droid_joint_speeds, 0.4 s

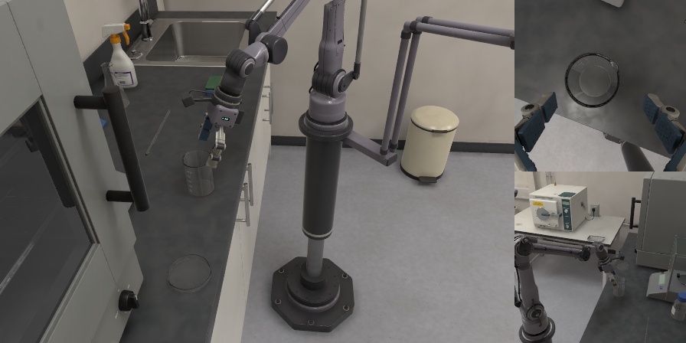R joints -10 2 116 -14 71 -143, 450 25 99, 37 -17 -91, -41 -91 0, 106. Camera 860 761 695, -48 -62 -62, -78 63 -3

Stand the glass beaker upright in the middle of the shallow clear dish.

[0.04, 0.30, 0.33, 0.01, -0.01, -0.04, 0.00]
